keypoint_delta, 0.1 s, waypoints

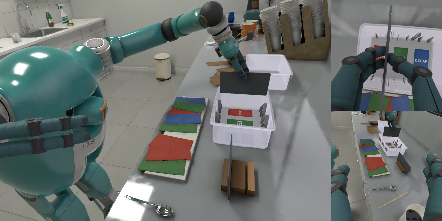R -191 188 293, 64 29 71, 77 -25 -58, 126, tips 0 -75 146, 12 74 147, -12 74 147. L 247 309 724, 49 87 -6, -24 7 -97, 0, tips 0 7 144, 12 -7 146, -12 -7 146. Base. Camera 482, -4 51 86, 100 8 0

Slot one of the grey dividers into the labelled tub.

R500500501 L498512492500500500500500500t500479487i500517492m500516492 B499500500
